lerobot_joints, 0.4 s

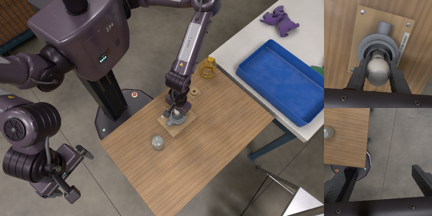R joints 3 146 7 105 -81 56 111, 382 -394 471, 0 0 -100, 0 -100 0, 110. L joints 102 16 -122 102 -60 6 81, 428 50 107, 0 0 -100, -100 6 0, 34. Torso joints 780. Base. Camera 637 -293 1095, -26 29 -92, 80 60 -4
{"right_j1.pos": 3.3, "right_j2.pos": 146.0, "right_j3.pos": 6.7, "right_j4.pos": 104.5, "right_j5.pos": -80.6, "right_j6.pos": 56.3, "right_j7.pos": 111.4, "right_grip.pos": 100, "left_j1.pos": 102.4, "left_j2.pos": 16.1, "left_j3.pos": -122.2, "left_j4.pos": 102.3, "left_j5.pos": -59.5, "left_j6.pos": 5.7, "left_j7.pos": 81.2, "left_grip.pos": 31, "t1.pos": 780.0, "forward.pos": 0.0, "left.pos": 0.0, "turn_left.pos": 0.0}

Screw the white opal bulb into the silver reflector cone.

{"right_j1.pos": 3.2, "right_j2.pos": 146.0, "right_j3.pos": 6.7, "right_j4.pos": 104.4, "right_j5.pos": -80.6, "right_j6.pos": 56.3, "right_j7.pos": 111.4, "right_grip.pos": 100, "left_j1.pos": 107.9, "left_j2.pos": 12.2, "left_j3.pos": -129.4, "left_j4.pos": 103.1, "left_j5.pos": -52.0, "left_j6.pos": 9.7, "left_j7.pos": 34.5, "left_grip.pos": 27, "t1.pos": 779.9, "forward.pos": 0.0, "left.pos": 0.0, "turn_left.pos": 0.0}
